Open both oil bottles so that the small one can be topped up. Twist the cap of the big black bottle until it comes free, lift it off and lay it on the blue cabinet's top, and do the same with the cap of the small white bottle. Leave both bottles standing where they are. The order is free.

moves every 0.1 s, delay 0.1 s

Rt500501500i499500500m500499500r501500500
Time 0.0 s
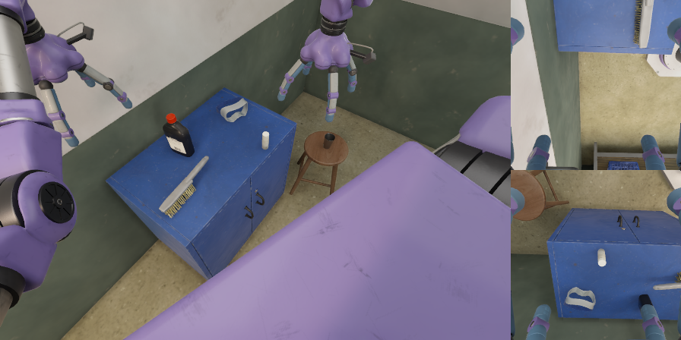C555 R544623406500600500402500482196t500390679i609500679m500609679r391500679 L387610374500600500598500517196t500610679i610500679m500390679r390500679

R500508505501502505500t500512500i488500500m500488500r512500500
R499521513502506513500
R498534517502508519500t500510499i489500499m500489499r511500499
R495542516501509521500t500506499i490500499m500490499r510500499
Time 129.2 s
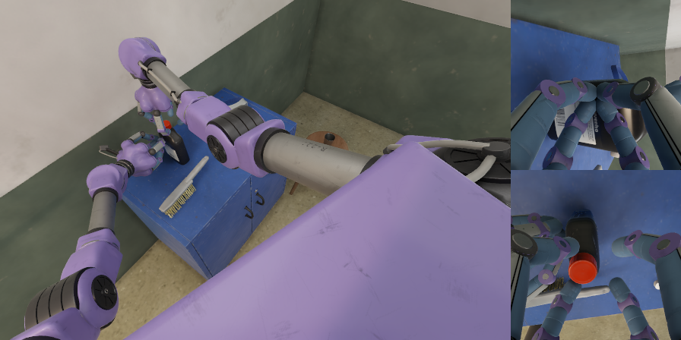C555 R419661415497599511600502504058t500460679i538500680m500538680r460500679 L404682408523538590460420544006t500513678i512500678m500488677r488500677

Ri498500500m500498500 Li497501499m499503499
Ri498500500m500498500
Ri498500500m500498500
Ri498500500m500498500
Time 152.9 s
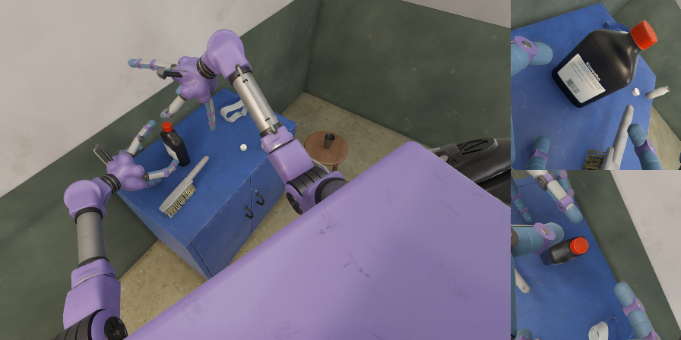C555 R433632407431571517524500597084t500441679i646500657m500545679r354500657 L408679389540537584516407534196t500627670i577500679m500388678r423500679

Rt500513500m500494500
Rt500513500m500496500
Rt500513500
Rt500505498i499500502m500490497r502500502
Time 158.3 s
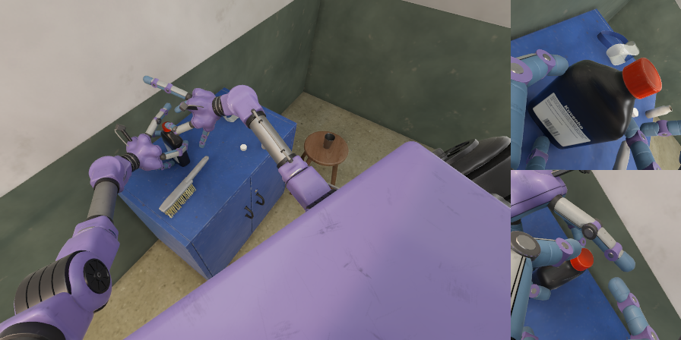C555 R428653408411540523525500597054t500463679i646500658m500537679r356500659 L417679409540537584516407534196t500630669i557500683m500388678r441500683

R487521501500507501500
R487515501500506501500
R488510502500506500500
R490506502500505500500
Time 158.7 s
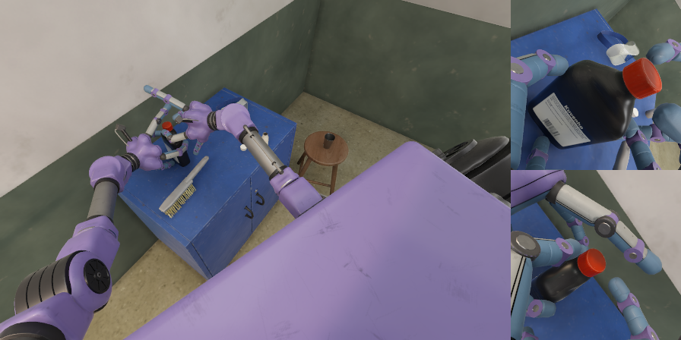C555 R422661409412537531534500594054t500463679i646500658m500537679r356500659 L417679409540537584516407534196t500630669i556500683m500388678r441500683

R492503502500504500500
R495502501
R497500501
hold
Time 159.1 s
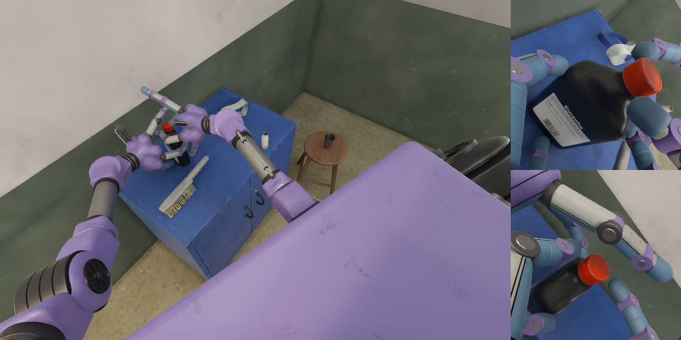C555 R419663410414537535538500593054t500463679i646500658m500537679r356500659 L417679409540537584516407534196t500630669i556500683m500388678r441500683

hold
hold
Li486500498r515500498
Li488500499r513500499
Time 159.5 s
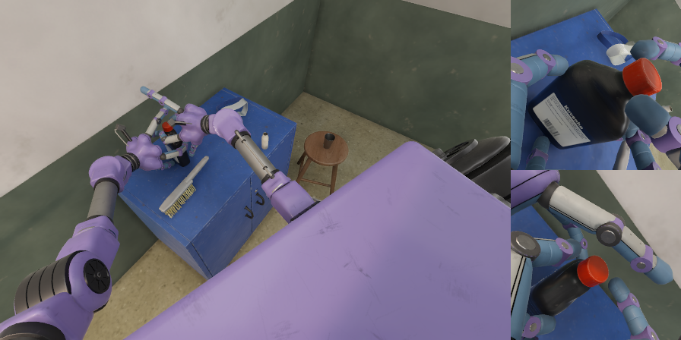C555 R419663410414537535538500593054t500463679i646500658m500537679r356500659 L417679409540537584516407534196t500630669i557500683m500388678r441500683

R499500500
hold
hold
hold
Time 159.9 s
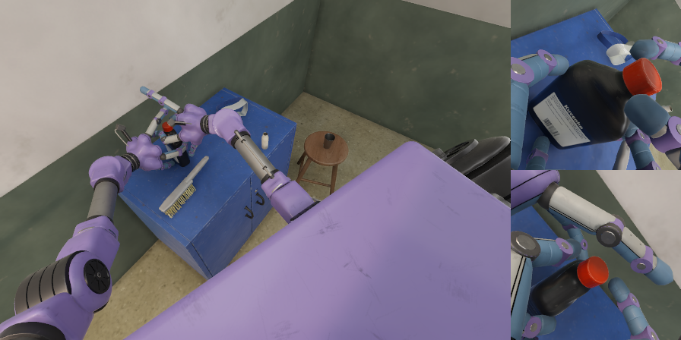C555 R419663410414537535538500593054t500463679i646500658m500537679r356500659 L417679409540537584516407534196t500630669i556501684m500388678r442500683

Li488499498
hold
hold
R502501501500493500500t500505500m500495500r498500498
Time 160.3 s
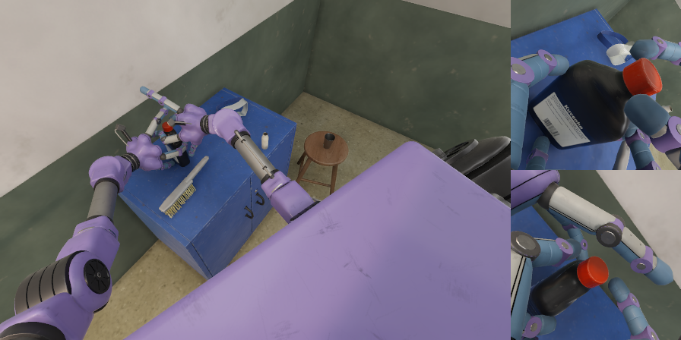C555 R419663410414537535538500593054t500463679i646500658m500537679r356500659 L417679409540537584516407534196t500630669i556501684m500388678r442500683

R503501501500486500500
R503499502500489500500t500506500m500495500
R501498501500495500500t500505500m500495500
Rt500505500m500495500
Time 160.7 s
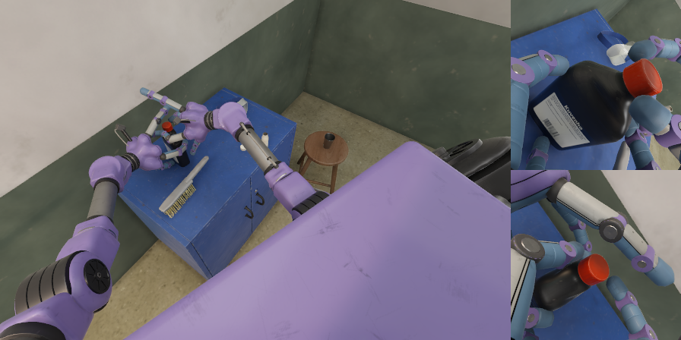C555 R420663410410537524525500597044t500469679i646500658m500532679r357500660 L417679409540537584516407534196t500630669i556500684m500388678r443500683

Rt500506500m500495500
Rt500506500m500495500
Rt500500499m500495500
Rm500495500
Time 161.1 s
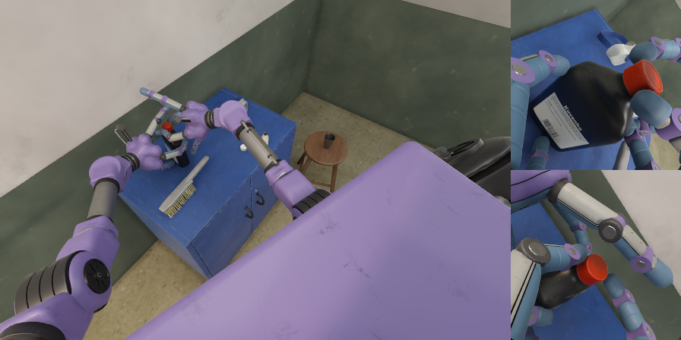C555 R420662410410537523525500597033t500474680i646500658m500526679r357500660 L417679409540537584516407533196t500630669i555501684m500388678r445500683

Rt500499499m500494500
Rm500494500
Rm500494500 L500500500
Rt500507497i499500501m500492496 Lr509500499
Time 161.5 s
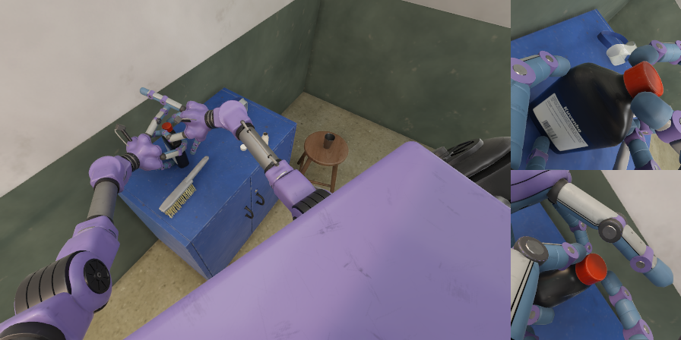C555 R420662410410537523525500597031t500470680i646500658m500521680r357500660 L417679409540537584516407534196t500630669i554500684m500388678r447500683

Rt500518491i494500505m500479487r501500500 Li489499498r510500498
R500501500t500528484i493500506m500466475r504500504 Li488500498r510500498
Rt500530482i492500506m500463472r507500506 Li513500500r488500500
Rt500530482i492500506r507500505 Lr487500500
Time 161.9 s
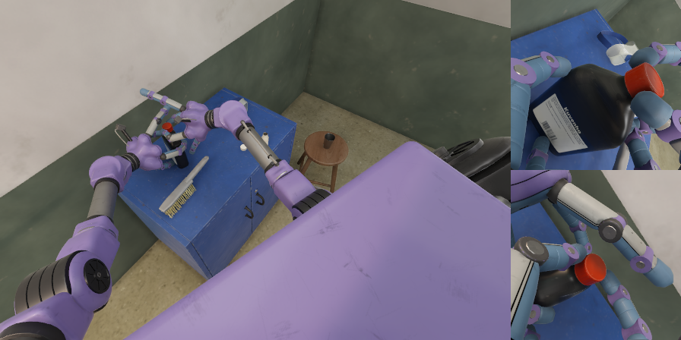C555 R420663410410537523525500597027t500472679i642500661m500518678r360500663 L417679409540537584516407534196t500630669i553501684m500387678r448500683

Ri492500506r507500505 Li513499500r487500500
Ri492500505r507500505 Li506499499r491500499
Ri492500505r507500505 Li502499498r497500498
Ri492500505 Li502500498r499500498
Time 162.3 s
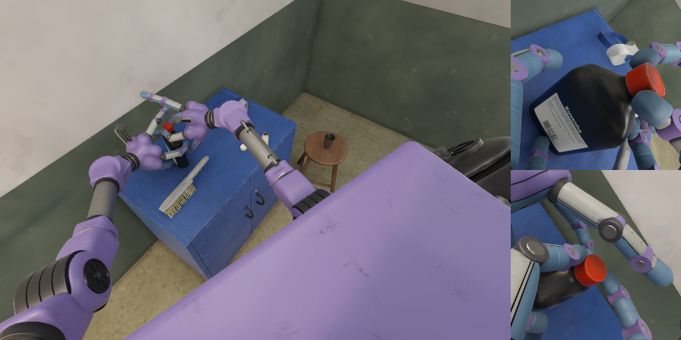C555 R420663410410537523525500597026t500473679i631500669m500518678r369500670 L417679409540537584516407534196t500630669i566500683m500387678r434500683

Ri492500505r502500501 Li501500498r501500498
Ri491500505r499500499 Lt500499500i500500498r502500498
Li498500498
Ri495500502r502500501
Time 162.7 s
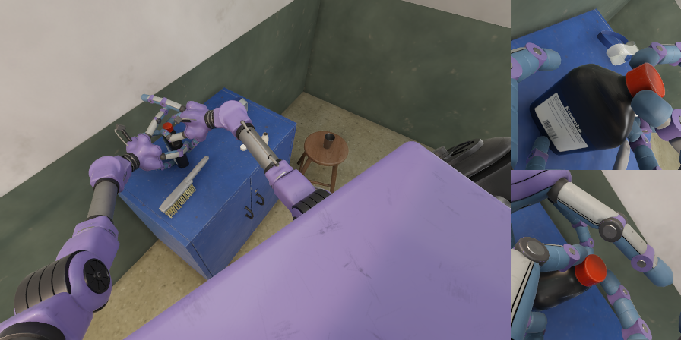C555 R420663410410537523525500597026t500473679i621500675m500518678r372500672 L417679409540537584516407534196t500629670i566500681m500387678r435500680

Ri496500502r504500502 Li499500499
hold
Ri498500501r504500502
R500500500500501500500r504500502
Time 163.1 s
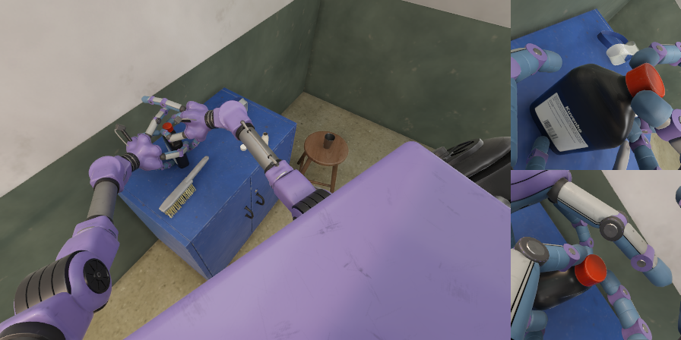C555 R420663410410537523525500597026t500473679i616500677m500518678r376500673 L417679409540537584516407534196t500628670i564500679m500387678r436500679

R500500499500505500500 L500500497
R500500498500508500500r504500502 L499500494
R500500499500507500500 L499500494
R500500500
